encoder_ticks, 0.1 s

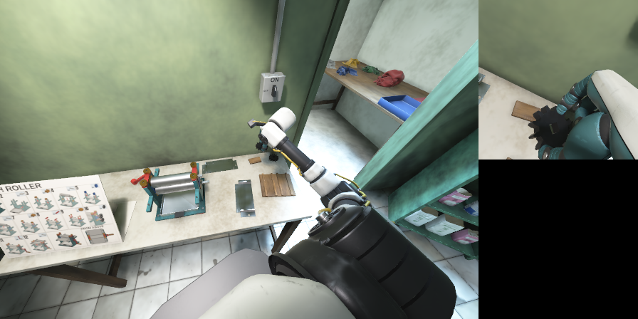R joints 9 48 108 31 -82 43, 470 -459 208, 2 9 -100, 87 -49 -3, 27, tips 15 17 124, 15 73 125, 6 45 63, -10 43 56, -22 42 51. Torso joints 448. Base. Head -34 47. Camera 57 -51 720, 56 -38 -73, -56 -83 0
2150,2590,3280,2396,1119,2540,27,15,17,124,15,73,125,6,45,63,-10,43,56,-22,42,51,448,0,0,2048,1661,2583

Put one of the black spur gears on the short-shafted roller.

2127,2621,3306,2488,1150,2636,11,16,39,120,18,51,120,7,44,63,-10,43,56,-22,42,51,448,0,0,2048,1662,2582
